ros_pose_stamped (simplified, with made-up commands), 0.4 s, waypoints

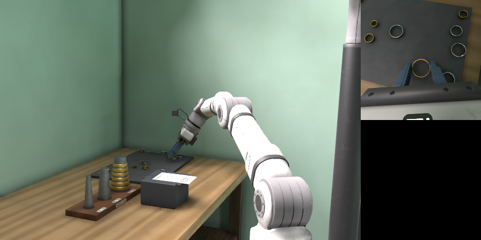R 583 -577 36, 53 20 -83, 34 -94 0, 41. Base. Camera -77 1003 465, 36 -92 -17, -93 -37 2
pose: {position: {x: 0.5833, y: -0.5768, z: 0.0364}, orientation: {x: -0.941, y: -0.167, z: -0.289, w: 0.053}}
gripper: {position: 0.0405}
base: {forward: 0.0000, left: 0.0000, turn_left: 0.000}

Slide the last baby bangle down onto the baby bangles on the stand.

pose: {position: {x: 0.5840, y: -0.4392, z: 0.1262}, orientation: {x: -0.935, y: -0.216, z: -0.274, w: 0.066}}
gripper: {position: 0.0326}
base: {forward: 0.0002, left: 0.0000, turn_left: 0.000}
